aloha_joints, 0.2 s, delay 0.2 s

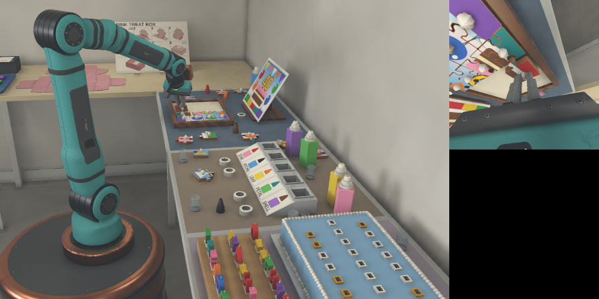R joints -37 -10 126 15 39 -31, 477 361 57, 24 39 -89, -85 52 0, 12. Base. Camera -8 -1494 710, 32 85 -41, 94 -34 2
[-0.647, -0.181, 2.199, 0.264, 0.687, -0.541, 0.11, 0.000, 0.000, 0.000]

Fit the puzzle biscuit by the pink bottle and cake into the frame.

[-0.640, -0.179, 2.210, 0.290, 0.681, -0.573, 0.09, 0.000, 0.000, -0.001]
